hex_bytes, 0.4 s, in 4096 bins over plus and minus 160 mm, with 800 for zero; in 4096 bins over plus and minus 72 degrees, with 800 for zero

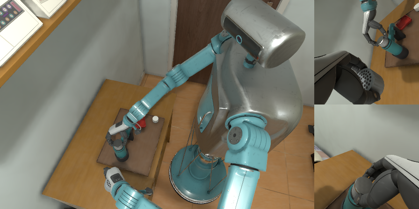R -196 925 407, -5 93 -36, -100 -5 2, 39, tips 15 18 124, 21 73 125, 4 73 125. L -180 849 202, -31 95 -4, 47 12 -87, 49, tips 15 -15 124, 21 -79 125, 3 -79 125. Base. Camera 1107, 0 82 57, 100 0 0

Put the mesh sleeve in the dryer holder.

86580B6FB800800800C0B7FF8107F67F57DC7F67FF7E5802800800800800800800A58800800800800800800800800800800800800
